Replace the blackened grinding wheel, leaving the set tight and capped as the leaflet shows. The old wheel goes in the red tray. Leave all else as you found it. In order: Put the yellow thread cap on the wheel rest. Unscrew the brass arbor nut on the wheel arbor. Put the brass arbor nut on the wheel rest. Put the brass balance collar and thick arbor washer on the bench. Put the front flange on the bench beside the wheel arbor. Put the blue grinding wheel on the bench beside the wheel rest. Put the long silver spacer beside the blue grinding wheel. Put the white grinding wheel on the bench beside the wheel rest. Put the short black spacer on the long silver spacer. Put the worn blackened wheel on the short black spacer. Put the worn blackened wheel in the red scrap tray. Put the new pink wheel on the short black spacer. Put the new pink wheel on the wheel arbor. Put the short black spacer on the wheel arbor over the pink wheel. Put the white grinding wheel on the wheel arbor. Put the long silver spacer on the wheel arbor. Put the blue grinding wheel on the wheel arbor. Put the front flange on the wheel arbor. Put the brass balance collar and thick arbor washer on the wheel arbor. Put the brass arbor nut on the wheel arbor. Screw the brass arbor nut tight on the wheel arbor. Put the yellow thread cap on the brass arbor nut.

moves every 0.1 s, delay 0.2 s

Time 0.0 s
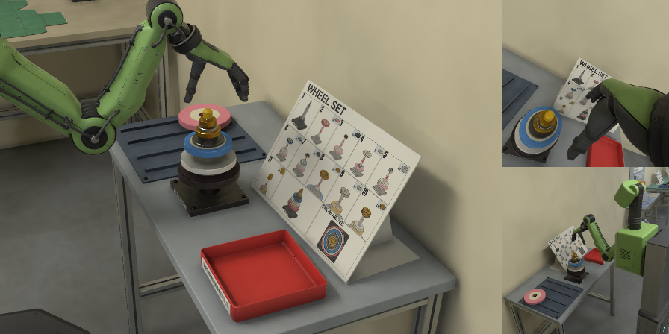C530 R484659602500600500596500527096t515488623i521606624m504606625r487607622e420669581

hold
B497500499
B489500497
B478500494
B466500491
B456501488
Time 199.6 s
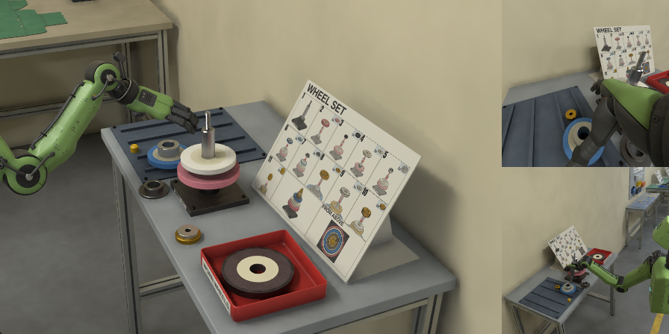C530 R451702653516584552596500472096t515467610i521626611m504627611r487627608e376704592

R500502500500500500500
hold
hold
hold
hold
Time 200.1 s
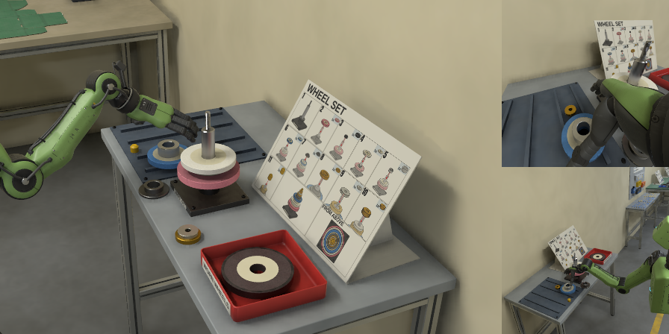C530 R450706653515584552596500472096t515467610i521626611m504627611r487627608e374706590

Rt500502502i499497502m500492503r500498501
Rt501508506i497491507m500465505r500480507
Rt502514510i495485511m501430487r500434499
Rt499518511i495483510m502431469r502422473
Rt500514508m502456463r503441455
Rt501508504i499493503r503476463
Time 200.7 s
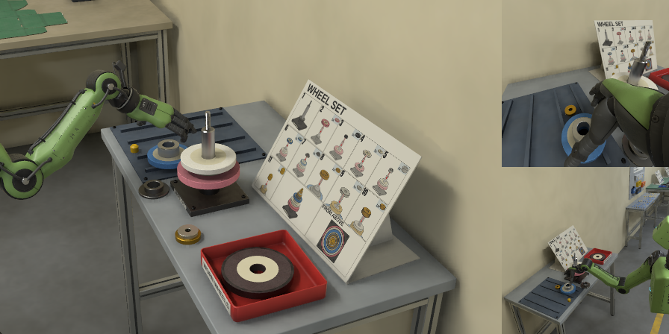C530 R450706653515584552596500472096t516477617i517616619m505572609r487581614e374706591

Rt500503501
Rm500499494r500499494
R500501500t499504501i500495501m500499496r500500495
R500508500t499513502i500489502
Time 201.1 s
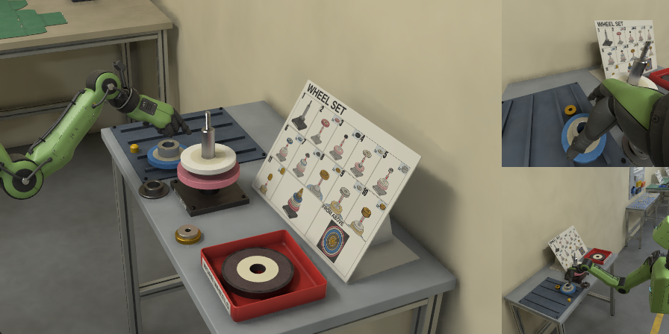C530 R450706653515584552596500472073t516487623i515605624m506544578r490540570e374706591

R500517500500499500500t500514501i500492501
R499524500i500494500
R499525500500499500500t500504500i500498500
R500521500500499500500t500499500i500494501m500500499
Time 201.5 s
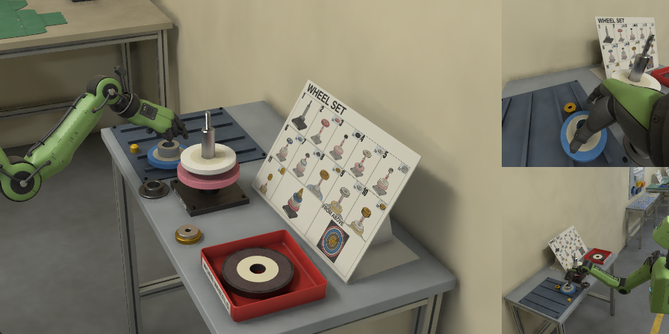C530 R450711653515584552596500473056t515499624i515596625m506543575r490541566e373707590

R500515500t500493498i500498500m500500499
R500508500t500498499
Rt500510500i500491500m500500499r500500499
Rt500501500i500501500m500500501r500499500
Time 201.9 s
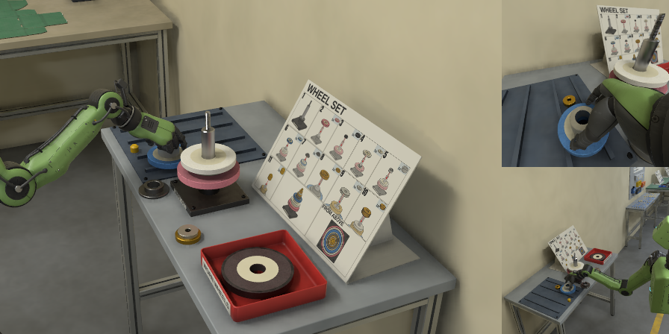C530 R450719653514584553597500474054t515499625i515591626m506543574r490541566e370709588

Rt500504500i500496500m500500501
Rt500497499i500505499r500500501
hold
Ri500504500
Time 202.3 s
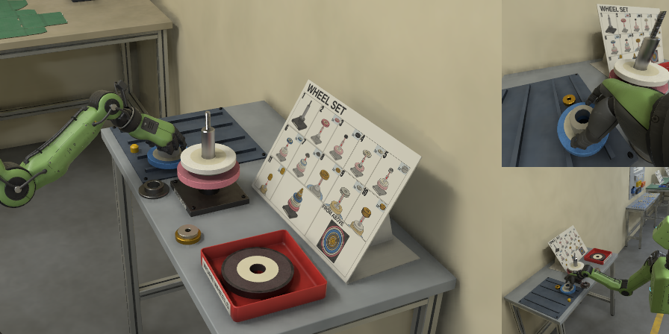C530 R450719653514584553597500474047t515503625i515588626m506543574r490540566e370709588

R501500500
hold
hold
hold
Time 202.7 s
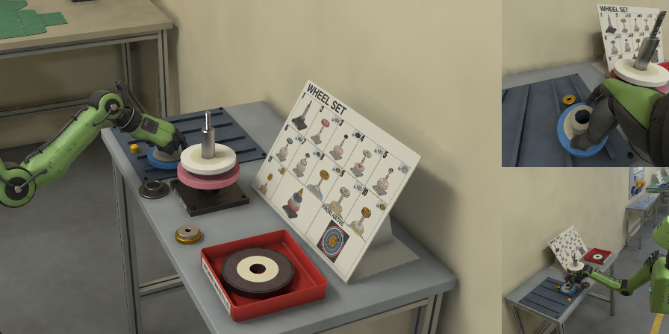C530 R451719653514584553597500474051t515502624i515592625m506543574r490540566e370709588

Rt500510500i500492500
Rt500513500i500489500
Rt500513500i500489500
Rt500511500i500489500
Rt500497500
Rt500505500m500500499r500500499
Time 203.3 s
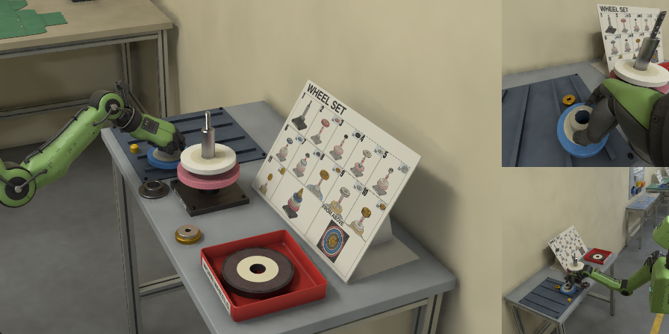C530 R451719653514584553597500474035t515512624i515582626m506543574r490540566e370709588

Rt500514498i501487498m500500497r500500497
Rt501523497i502483497
R499497500m500500497r500500497
R500492500t501523496i502479496m500500497r500500497
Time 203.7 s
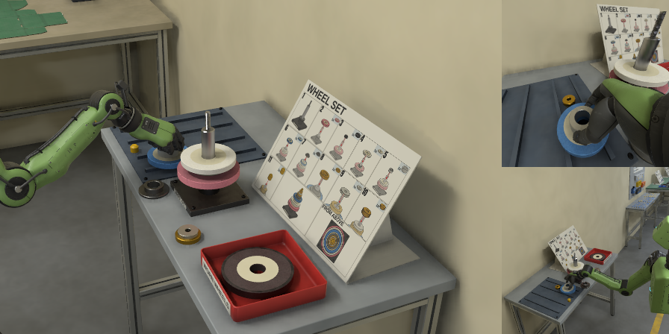C530 R451719653514584553597500474034t515513624i515579626m506543572r490540564e370709588

R500483500m500500497
R500475500500501499500t502522496m500500497r500500497
R500467500500502500500m500500497r500501497
R500461500500502500500
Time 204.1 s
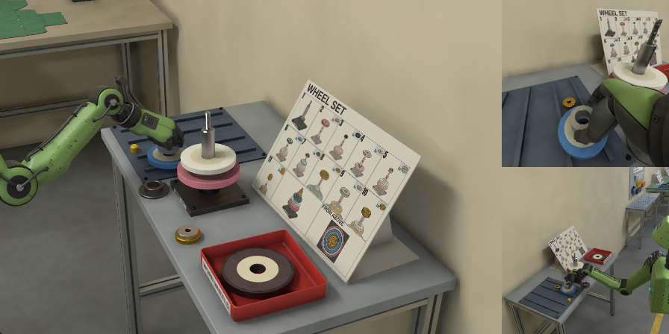C530 R451715653514584552596500473032t514514624i515579626m506544569r490540561e371708588

R503455496500503500500m500500497r500501497
R507451490500506500500
R514450481500509500500
R520453472500511500500m500501498r500501499
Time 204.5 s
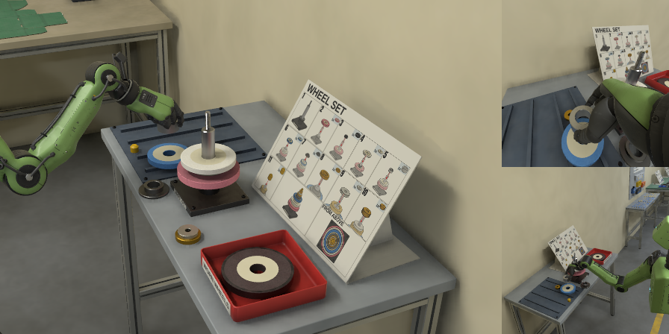C530 R452698652517584552595500470032t515514624i515579626m506544565r490542557e376703591

R525458465500513500500
R527460463500513500500
R527461462500513500500
R527461462500512500500
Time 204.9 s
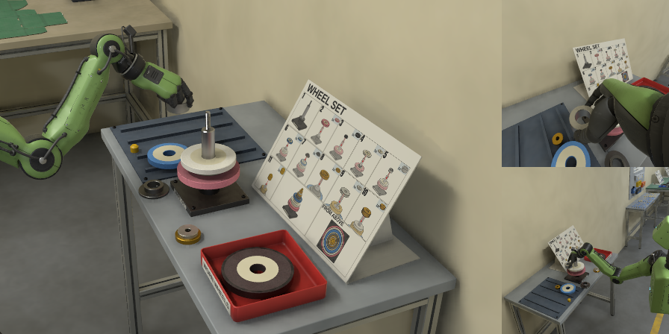C530 R460679640525584549589500454033t515514624i515579626m506545563r490543556e386693591

R528461462500511500500
R528461461500510500500
R523480466500508500500
R515513476499507499500
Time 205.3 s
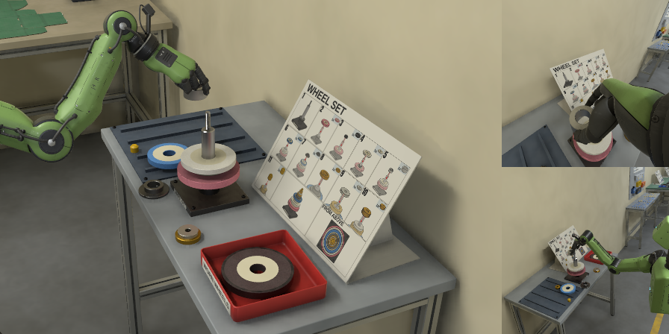C530 R472663625532584544580501440033t515514624i515579626m506545563r490543556e396679587

R508538487499506499500
R503543495500504500500
R500536499
R498528500500501500500
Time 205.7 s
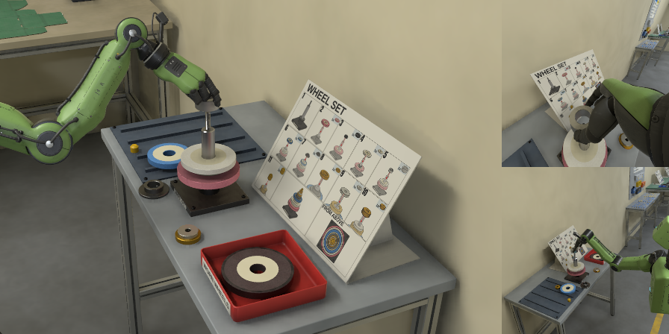C530 R478669616536584540574500433033t515514624i515579626m506545563r490543556e397678581

R499517500
R500508500
hold
hold
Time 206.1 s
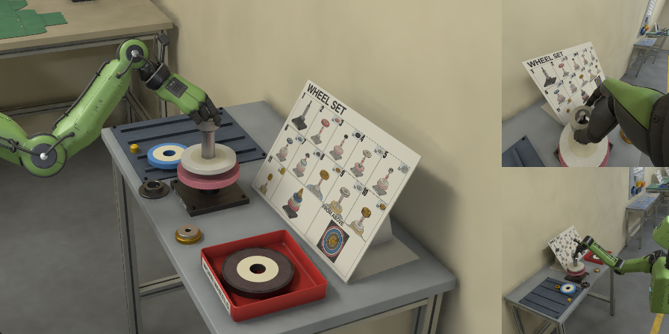C530 R478680616537584540573500432033t515514624i515579626m506545563r490543556e394684578

hold
hold
R499502500500500499500
R499506500501501499500
R499508500
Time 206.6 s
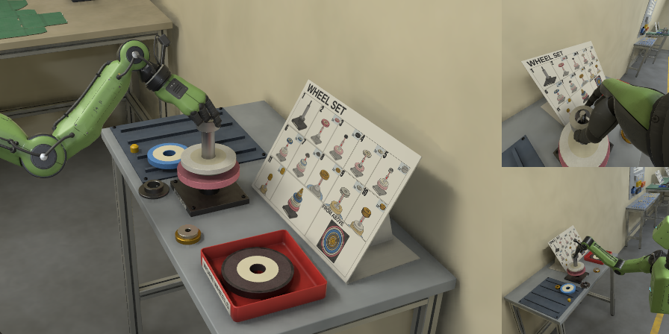C530 R478680616537584540573500432033t515514624i515579626m506545563r490543556e394684578

R500507500
R500505501
hold
hold
